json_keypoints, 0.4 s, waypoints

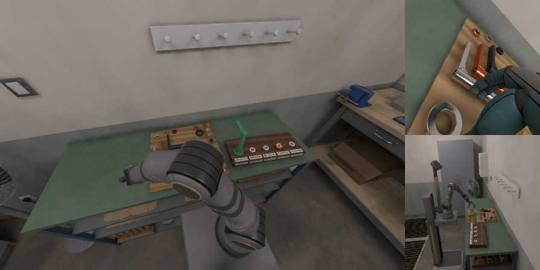R 388 286 67, 0 0 -100, 96 -28 0, 73, tips 13 -4 104, 18 82 106, 3 82 105. Base. Camera 16 139 688, 65 -18 -73, -26 -97 0
{"arm": {"points": [388.5, 286.0, 187.1, 343.5, 298.8, 67.2, 432.9, 272.2, 67.0], "thumb": [12.6, -4.1, 104.2], "index": [17.9, 81.9, 105.6], "middle": [3.1, 81.7, 105.5]}, "base": [0.0, 0.0, 0.000]}

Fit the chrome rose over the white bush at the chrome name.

{"arm": {"points": [388.7, 288.1, 177.8, 344.0, 301.4, 57.8, 433.4, 275.0, 57.8], "thumb": [13.1, -3.5, 104.3], "middle": [3.2, 81.9, 105.5]}, "base": [0.0, -0.1, 0.000]}
